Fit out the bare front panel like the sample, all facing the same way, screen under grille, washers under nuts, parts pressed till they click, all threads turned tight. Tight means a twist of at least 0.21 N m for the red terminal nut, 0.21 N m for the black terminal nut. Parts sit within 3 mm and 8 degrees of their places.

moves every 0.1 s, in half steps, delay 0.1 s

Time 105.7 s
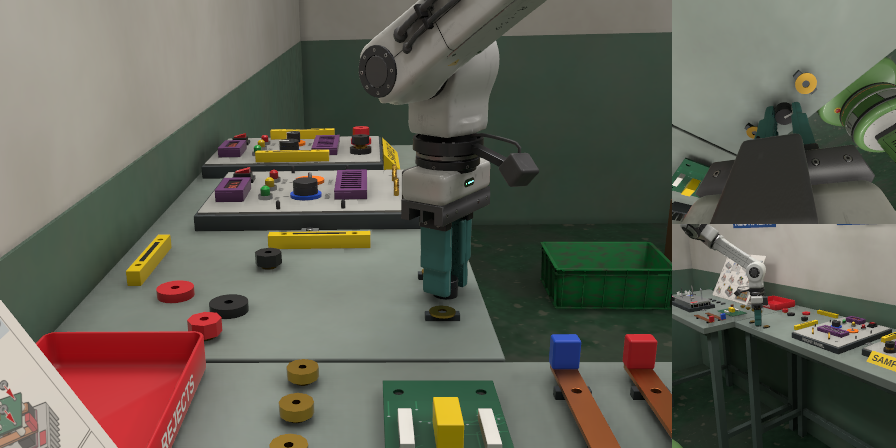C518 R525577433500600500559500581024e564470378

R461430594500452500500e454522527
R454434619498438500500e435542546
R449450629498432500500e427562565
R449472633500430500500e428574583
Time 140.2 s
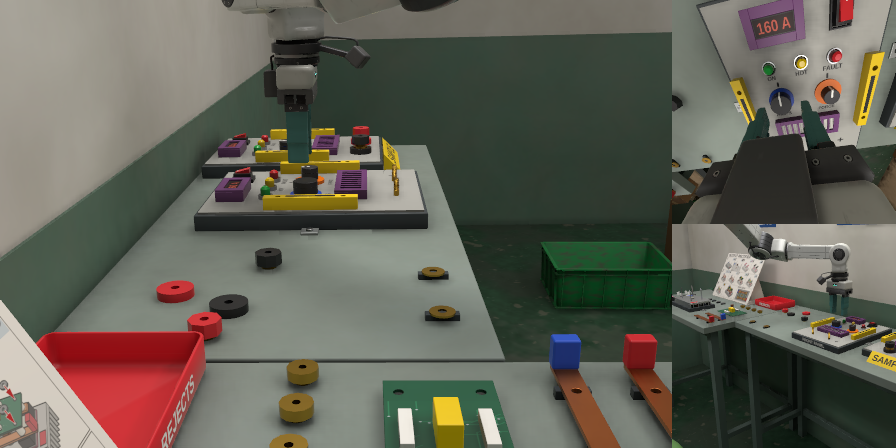C518 R483560503499600501503499600048e523494431

R478500358e543492405
R478500358e546488415
R476500358e546484421
R476500358e543482429
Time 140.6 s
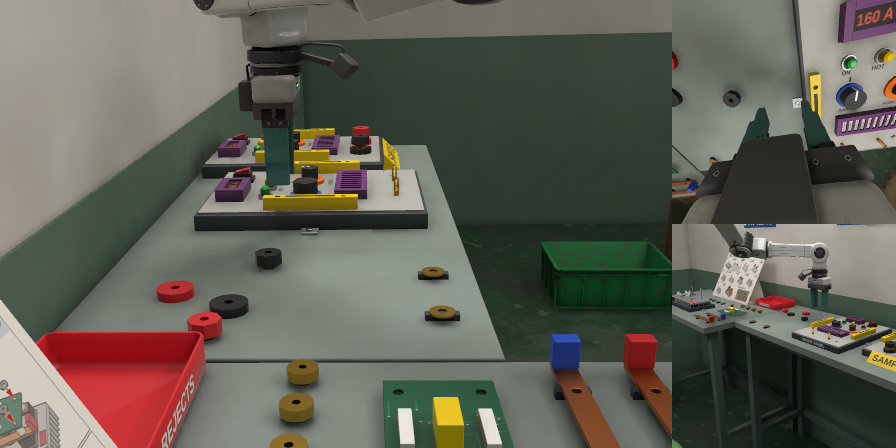C518 R477560469499600501503499600048e534491412

R478502358e543482437
R478504358e540482445
R476514358e537486457
R477532368e530494472
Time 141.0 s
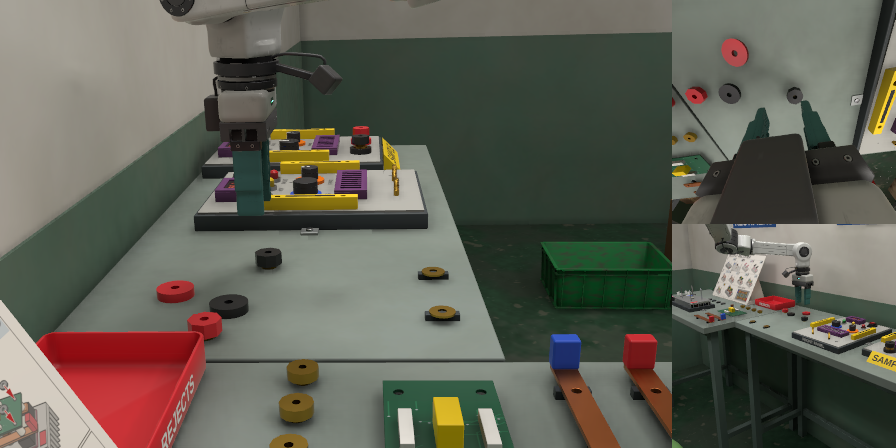C518 R473563438500600501503499600048e543488399

R480546384e519502485
R487548423
R495538458
R497522484
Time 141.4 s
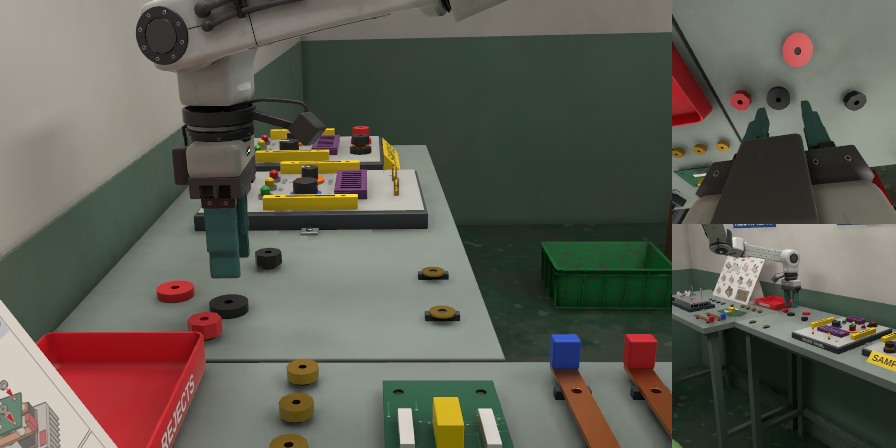C518 R470571424500600501503499600048e546489398

hold
R500502502
hold
hold
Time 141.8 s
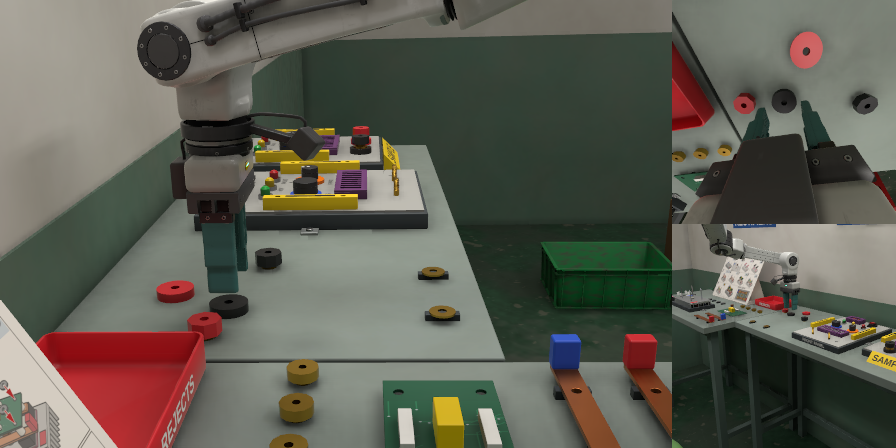C518 R470573423500600500503500600048e546490398

hold
R498514502
R496528502
R496534502
R498530500
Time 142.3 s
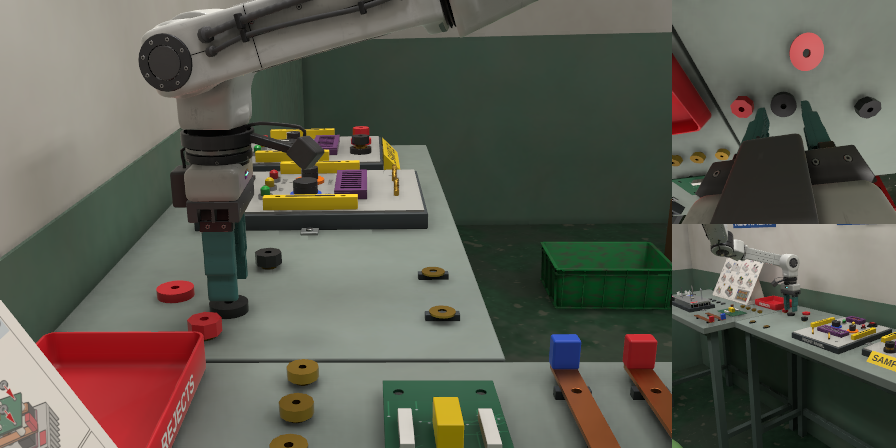C518 R470577424500600500503500600048e545492401

R500520500
R500510500
hold
hold
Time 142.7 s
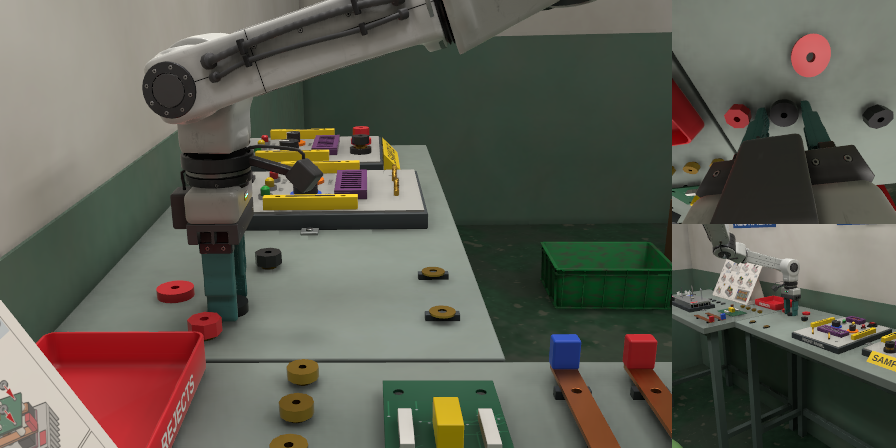C518 R470580424500600500503500600048e544493402

R500500500500500500486
hold
hold
hold
hold
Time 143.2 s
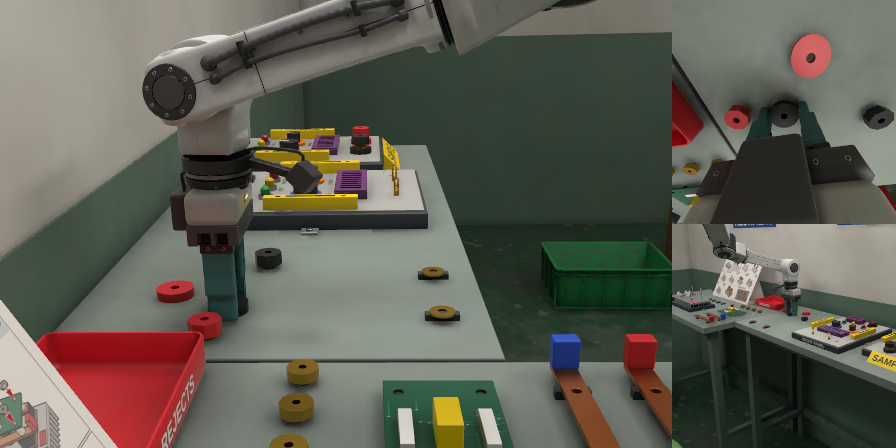C518 R469581424500600500503500600039e544493402

hold
R502498500500500500493
R502498500500500500504
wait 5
R505488508
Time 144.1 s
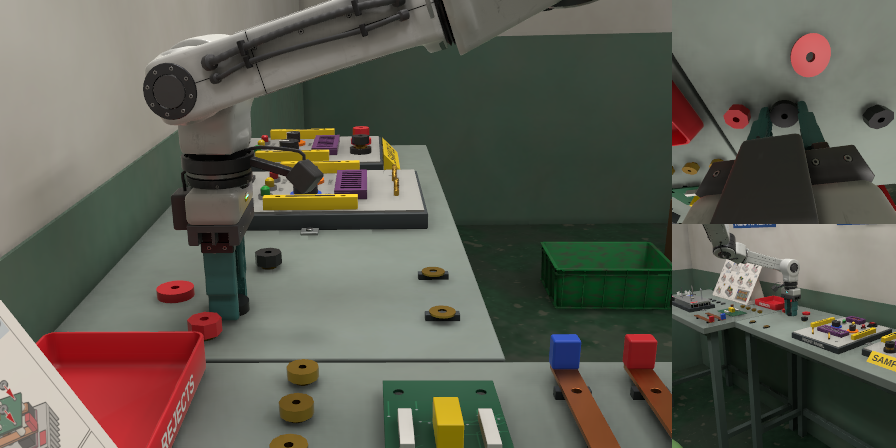C518 R470580424500600500503500600039e544493402

R513474521
R529450550e514486479
R545430579
R559430600
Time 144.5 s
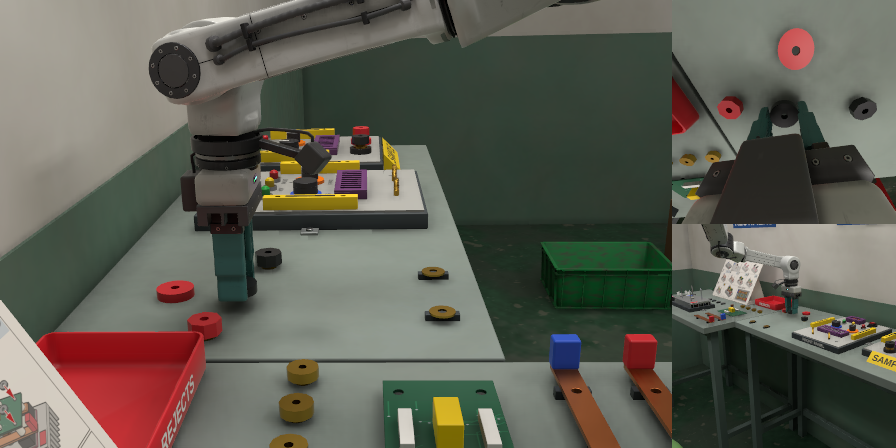C518 R474573431499600500503500600039e547491398

R564446611500500498500
R568472613e497514514
R566490615e490520523
R566498615e488526533
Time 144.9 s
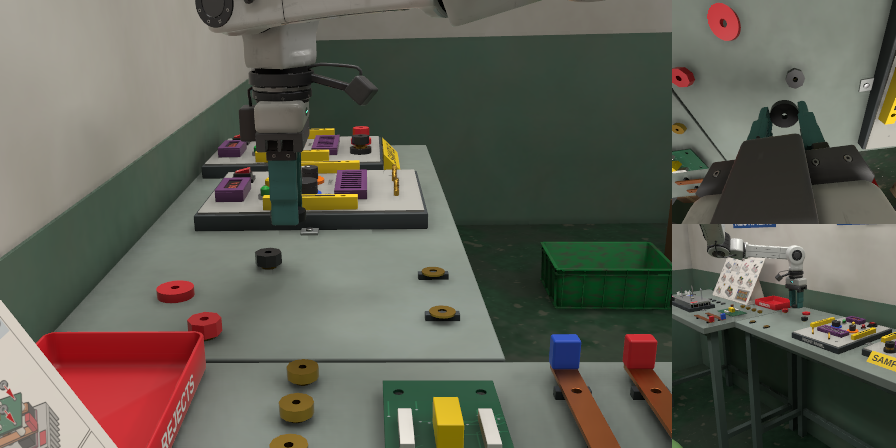C518 R489563457500600500503500600039e548493400

R566500615e485530541
R566500613
R566500613
R566500613
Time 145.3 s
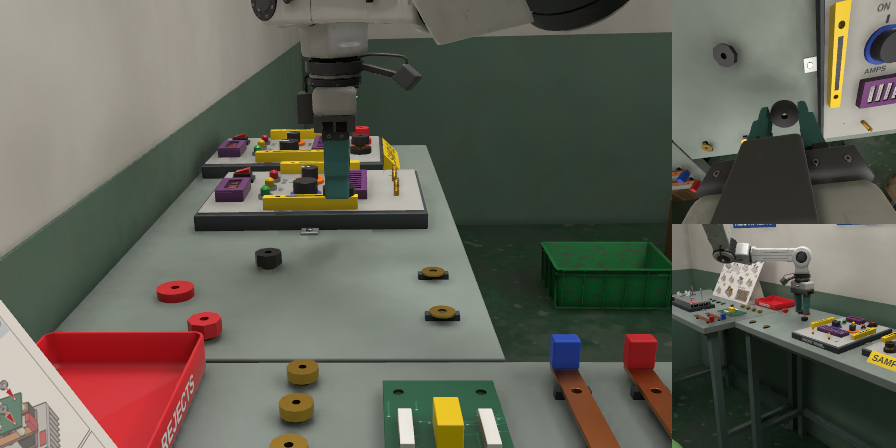C518 R503563482500600500503500600039e544500410

R564500611
R561498605e477528571
R554498592
R536502563
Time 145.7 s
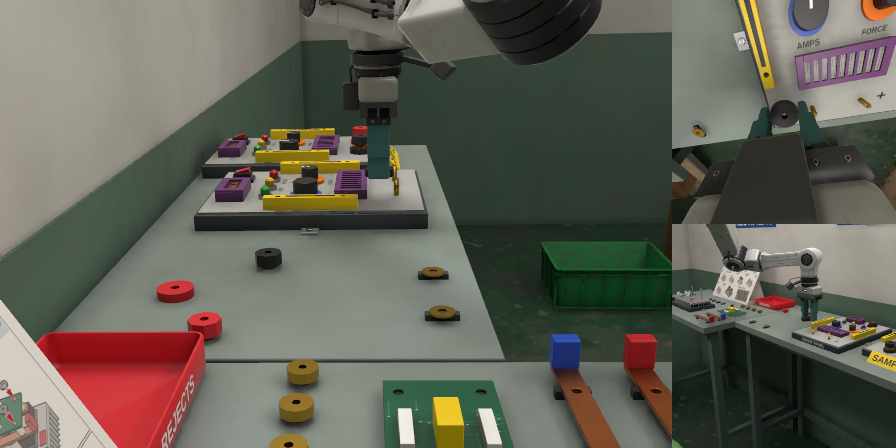C518 R514563502500600500503500600039e540507425

R520504533
R507506513
R502510504
R500508500
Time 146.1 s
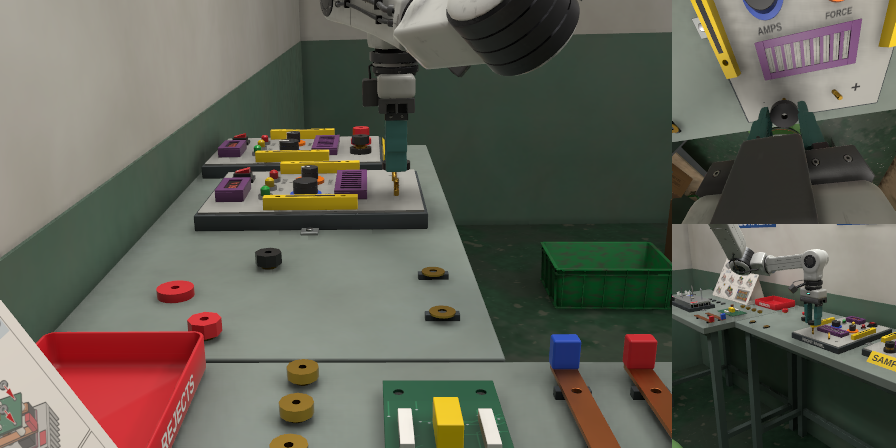C518 R518565509500600500503500600039e540509428

hold
hold
R500506498
R500512498
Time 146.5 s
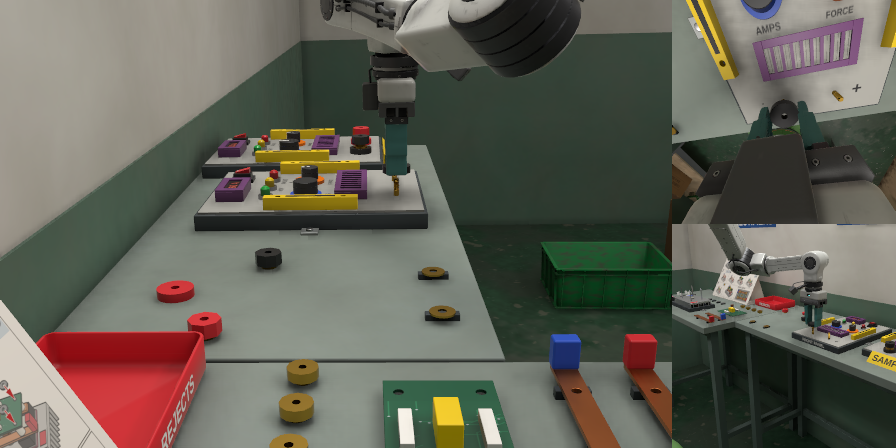C518 R518566508500600500503500600039e540509428

R500514500
R500512502
R500516500
R500520500
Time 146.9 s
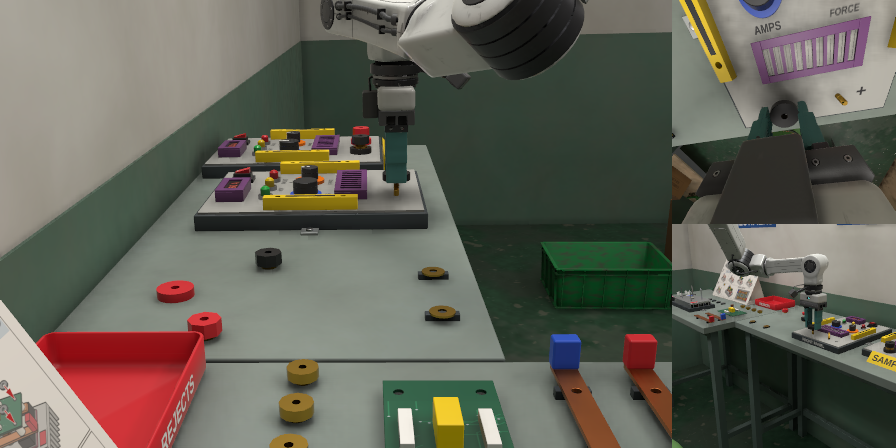C518 R518569508500600500503500600039e541510429

R502524500
R502522500
R500516500
R500516498
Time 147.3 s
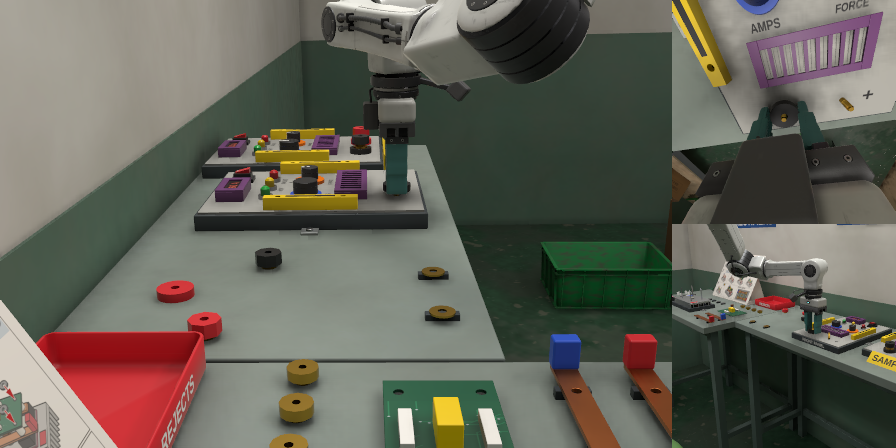C518 R518572508500600500503500600039e542510429

hold
hold
hold
R500500500
R500488500
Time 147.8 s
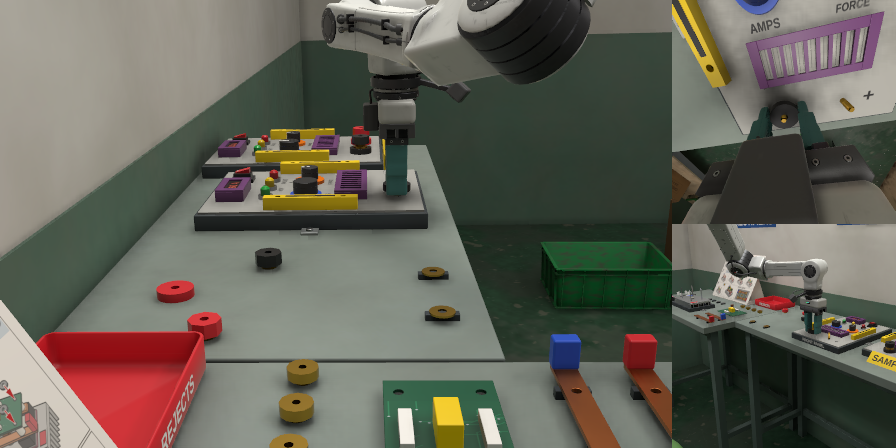C518 R518572509500600500503500600039e542511429

R500474500
R500464500e486488497
R500468500e486488497
R500476500
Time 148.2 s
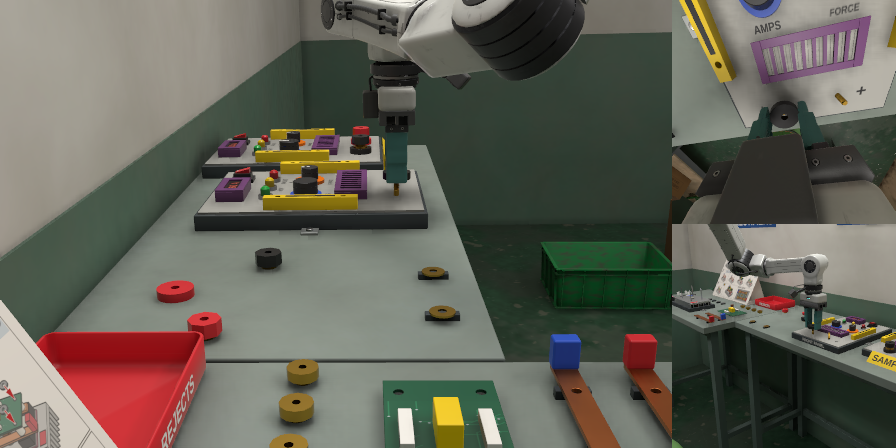C518 R518567508500600500503500600039e540509428

R500486500
hold
hold
hold
R500510500
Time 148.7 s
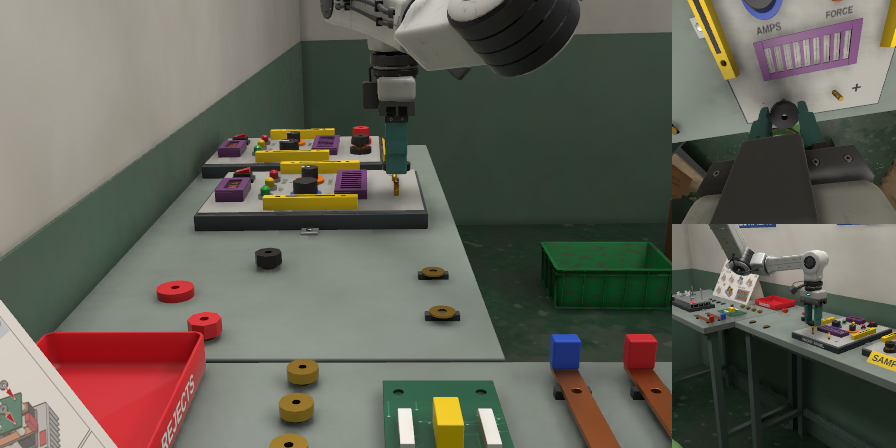C518 R518565508500600500503500600039e540508428

R500520498
R500520498
R500514500
R500516500
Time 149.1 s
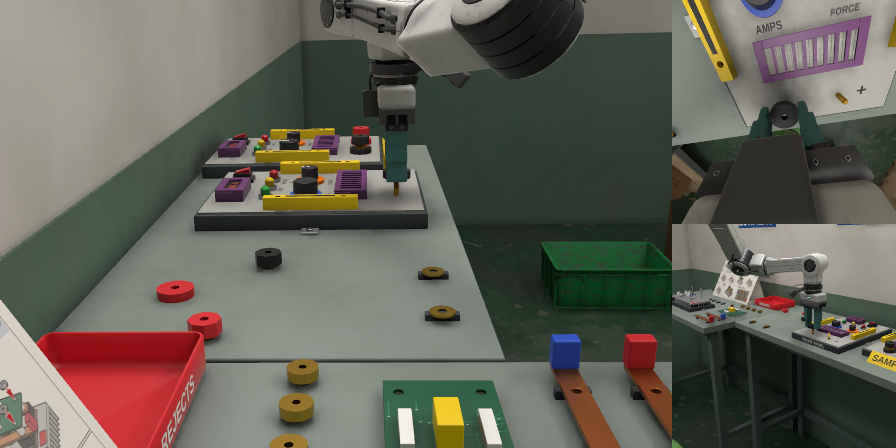C518 R518569508500600500503500600039e541509428

R500520500
R500524500
R502522502
R502516500
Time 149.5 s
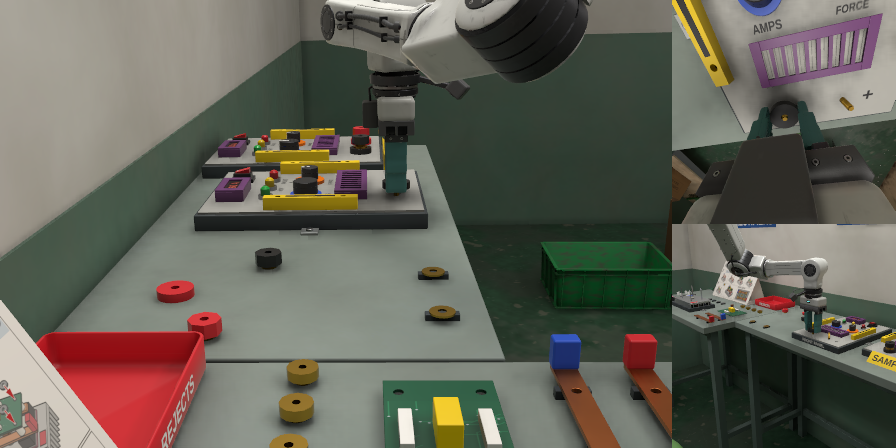C518 R518574508500600500503500600039e542511429

R500510500
hold
hold
R500500500
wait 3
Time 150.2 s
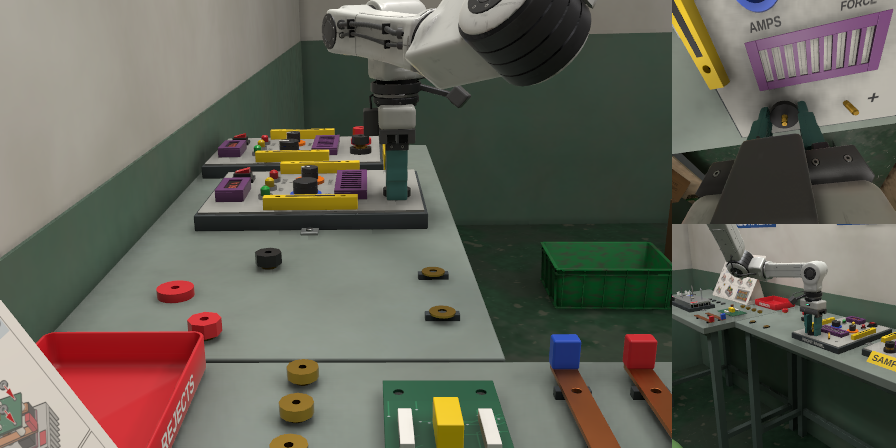C518 R518574508500600500503500600039e543511429

R500500500500500500510
R500500500500500500507
hold
hold
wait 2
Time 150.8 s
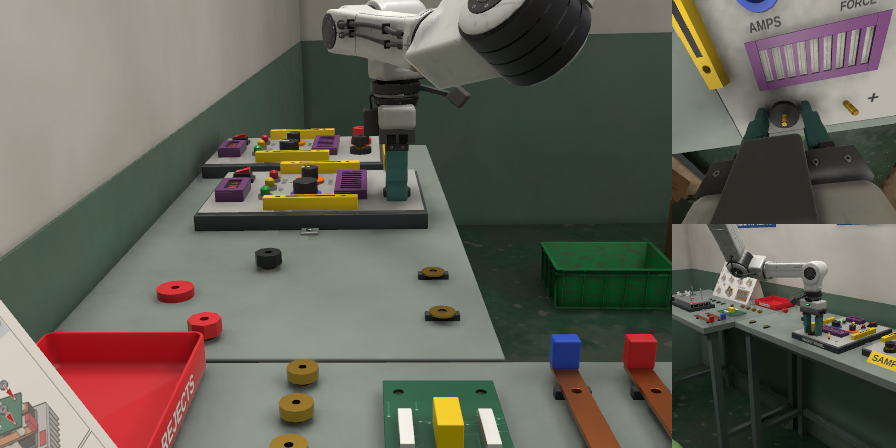C518 R518574508500600500503500600046e543511429

R500496500
R500488500
R500474496
R501456486
R503448462
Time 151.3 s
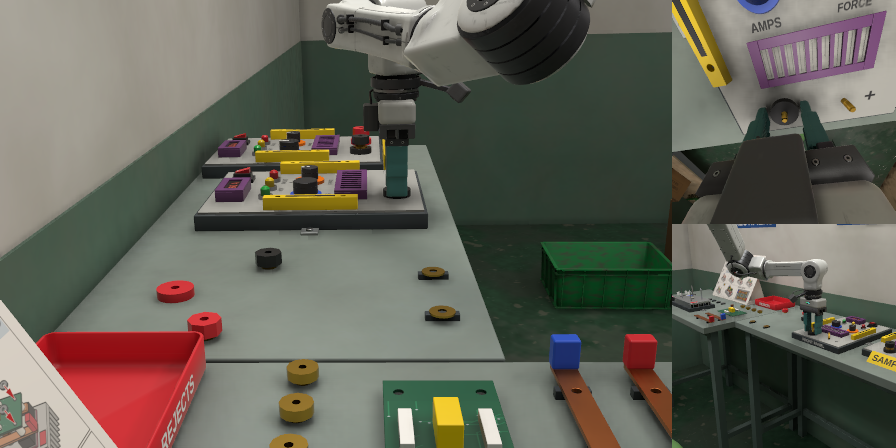C518 R518571508500600500503500600046e542510427

R505464426
R506484390500500500488e539466404
R507494370e554456390
R510498360e566450388
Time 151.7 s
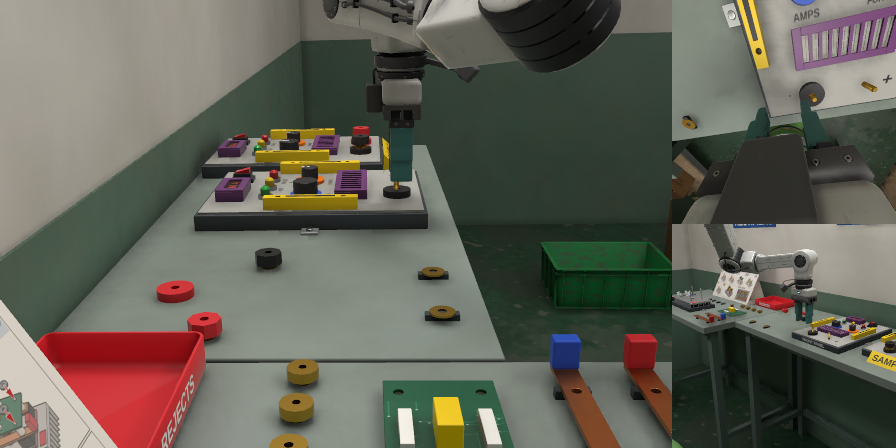C518 R519564490500600500503500600046e550503408

R510500356e576444395
R510500356e579438403
R508500356
R508500358
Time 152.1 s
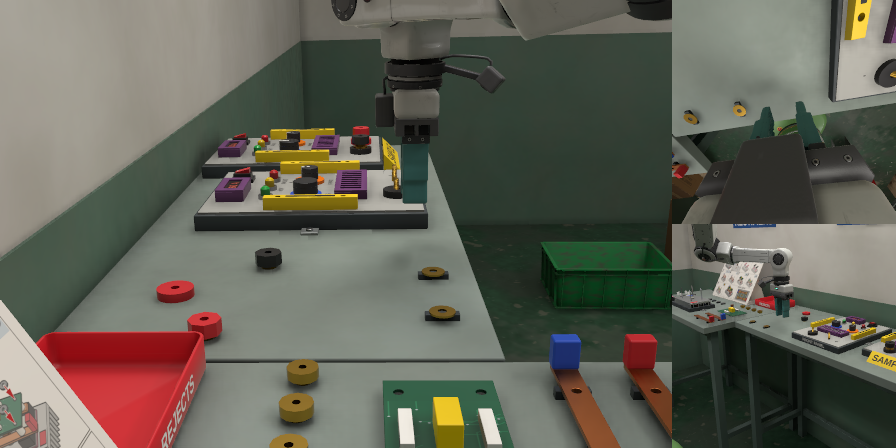C518 R522564456500600500503500600034e567490388

R508500358
R508506362
R507520370
R508532392
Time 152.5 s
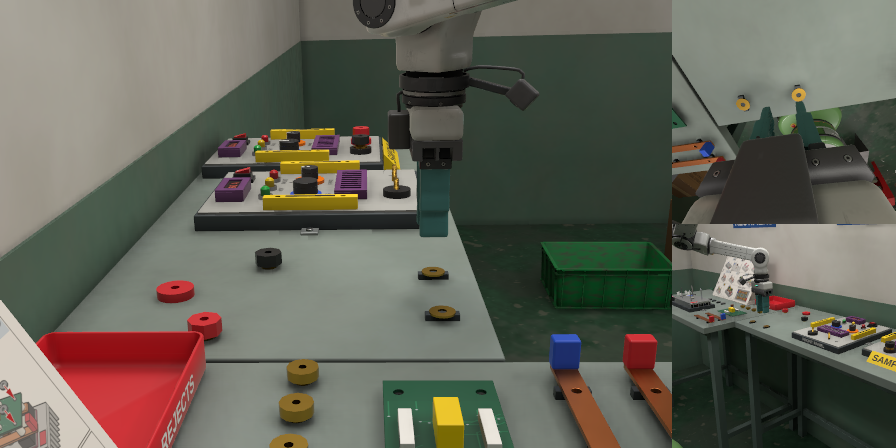C518 R523565429500600500503500600034e584479377

R505536432
R500530466
R501518490
R500506498
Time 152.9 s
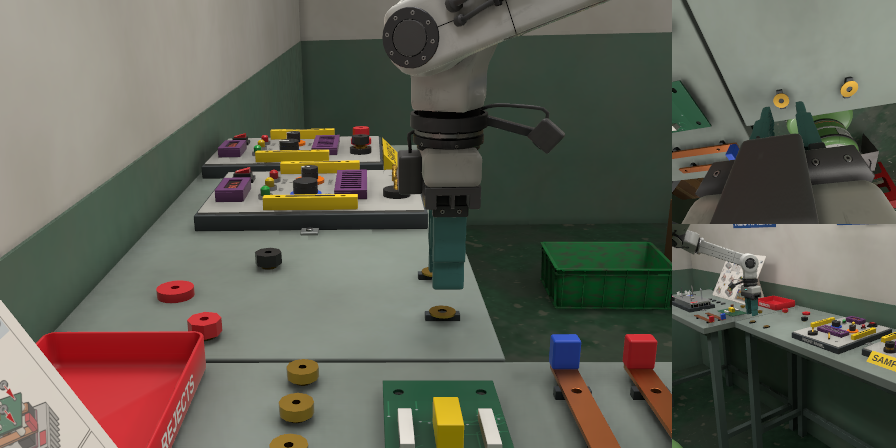C518 R524572416500600500503500600034e589479377

hold
R500500500
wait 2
R496502502
R492506501
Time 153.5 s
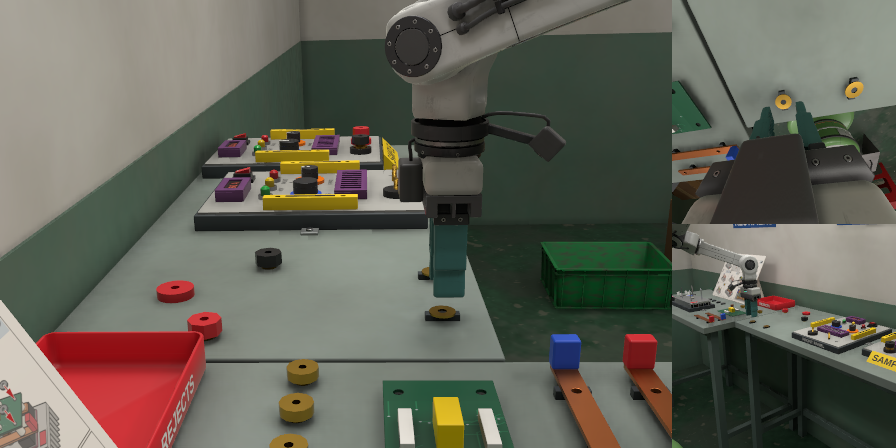C518 R524572416500600500503500600034e588479377

R494514500
R498522500
R500526500
R500526500
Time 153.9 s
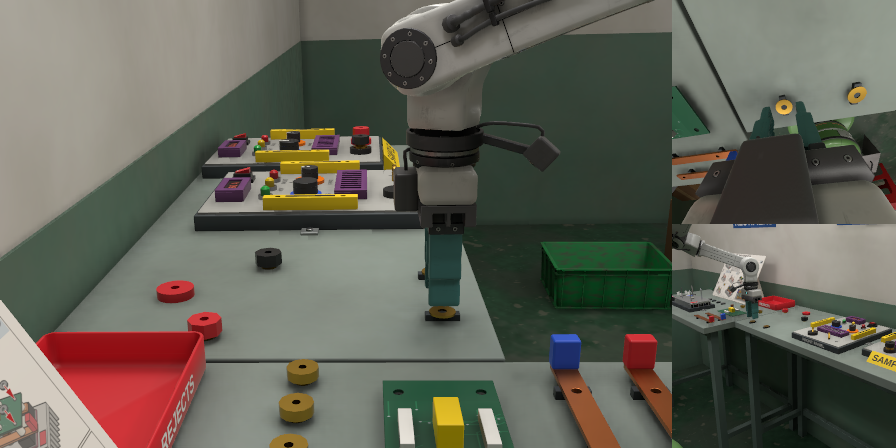C518 R523576416500600500503500600034e587482379

R500518500
R500508500
Re494496500
hold
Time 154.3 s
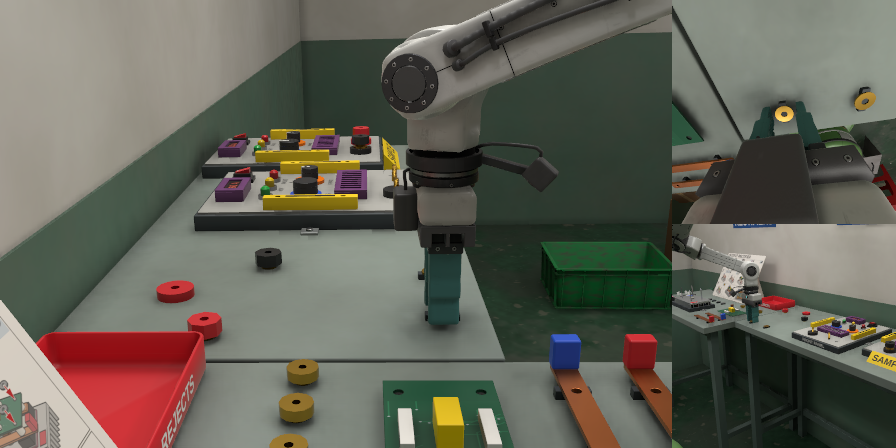C518 R523579416500600500503500600034e587483379

hold
R500500500500498500488
hold
hold
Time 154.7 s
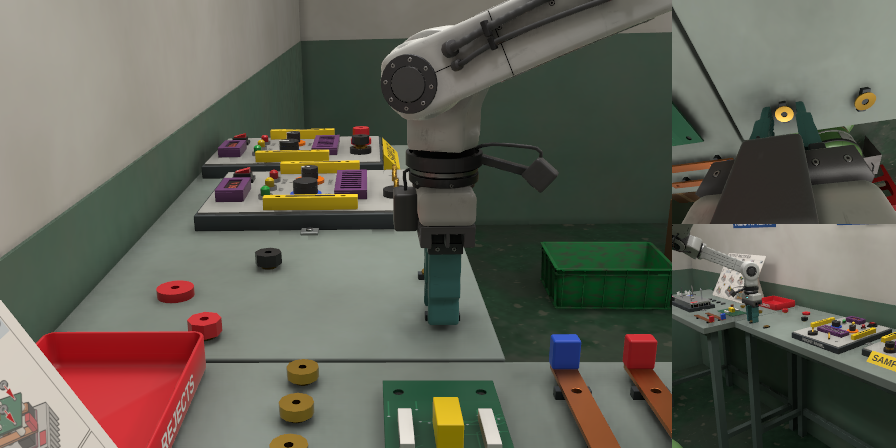C518 R523579416500600500502500600034e586482379

hold
hold
R502500502500500500494
hold
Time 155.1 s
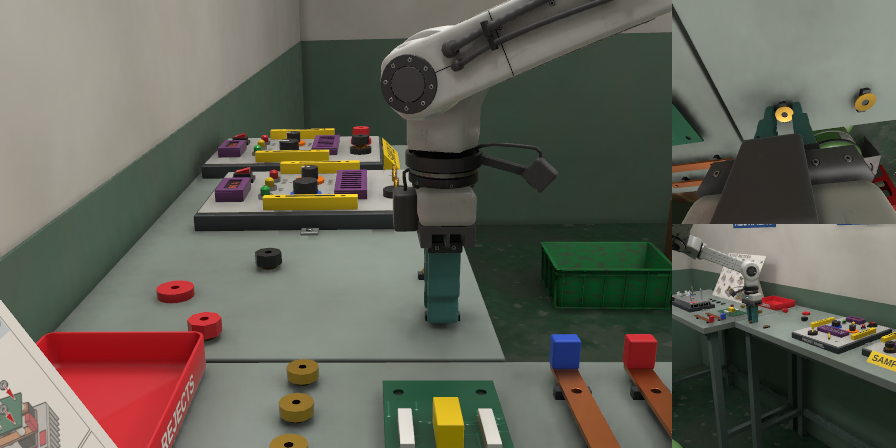C518 R523579416500600500502500600025e587482379

R500500500
hold
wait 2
R499488512
R500474528
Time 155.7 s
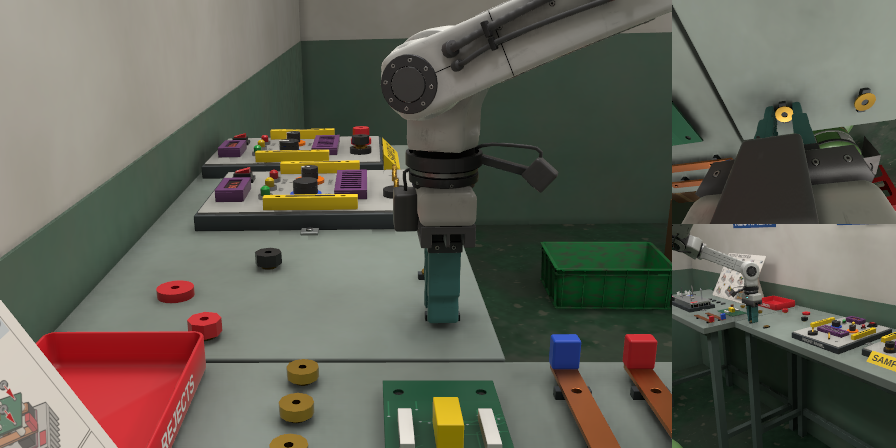C518 R523579416500600500502500600025e586482379

R497450564
R495434600
R493438626
R492456638
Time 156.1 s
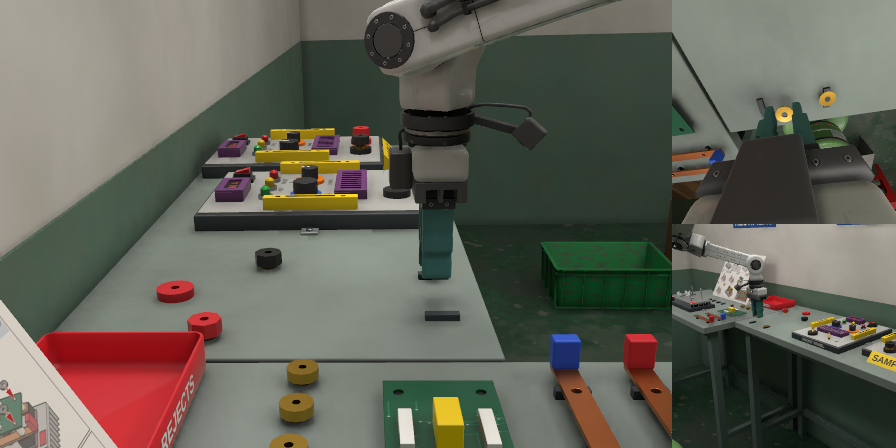C518 R522568433500600500502500600025e579484381

R494478644e410550554
R494494644
R494500644
R492500644
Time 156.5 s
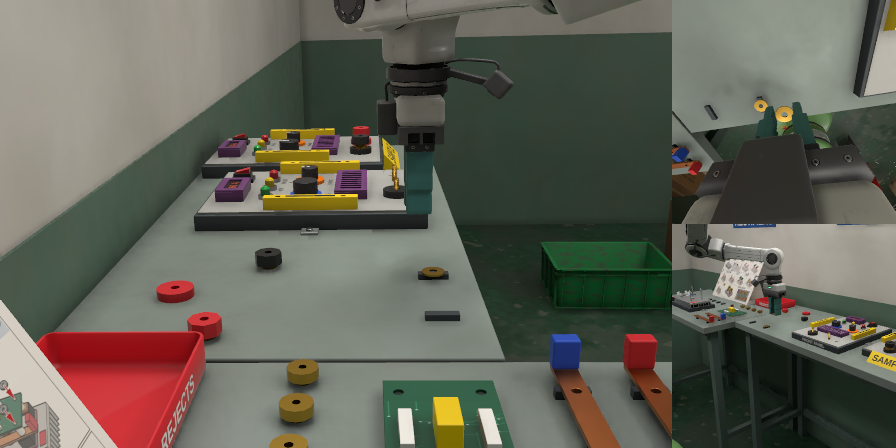C518 R520564467500600500502500600025e560496395

R492500644
R492500640e428546611
R495500632
R494500618
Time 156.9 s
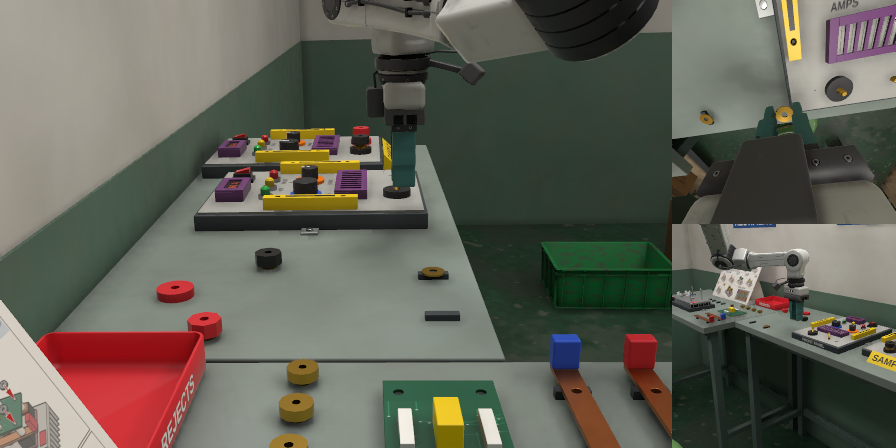C518 R518564493500600500502500600025e545506418

R496502580
R499502542
R499506516
R498510504
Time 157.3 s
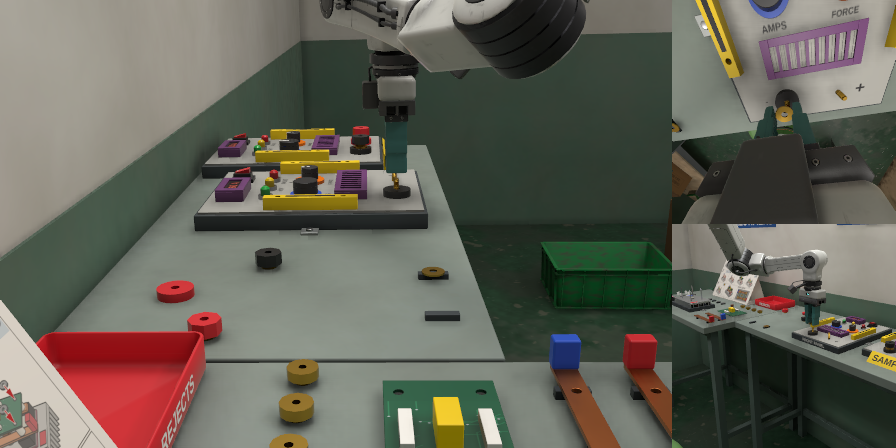C518 R518565508500600500502500600025e541509428

R498508500
R500504500
hold
hold
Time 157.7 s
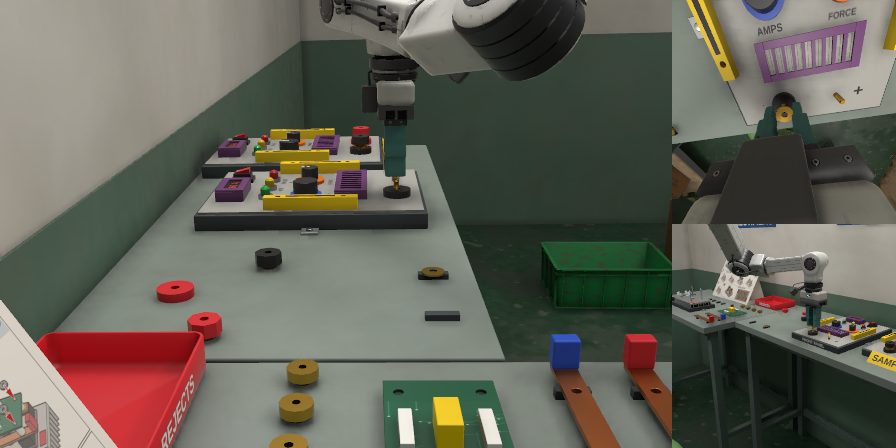C518 R518566508500600500502500600025e541510429

hold
R500504498
R500510498
R500512500
R500512500
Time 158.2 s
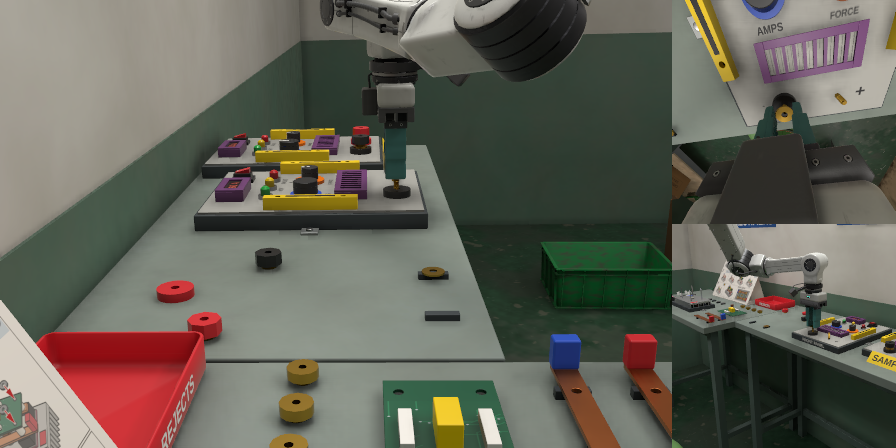C518 R518568508500600500502500600025e542510429

R500516500
R500518500
R500514500
R500508500
